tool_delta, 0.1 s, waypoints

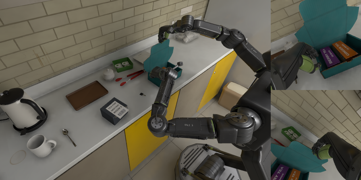R 160 463 950, -20 95 22, -61 -30 74, 0, tips 15 42 123, 21 51 125, 5 49 124, -12 51 122, -28 53 109. L 145 657 809, 11 91 40, 62 25 -74, 23, tips 16 -28 124, 21 -66 125, 4 -67 125, -13 -67 122, -28 -69 109. Base. Camera 747, -2 69 72, 100 3 0

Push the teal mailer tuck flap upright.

R500493502501499501500t501503499i500497499m500500500r500500500l500500500 L498503506499501499501t499501500i499501500m501500500r500500500l500501500 B500500500
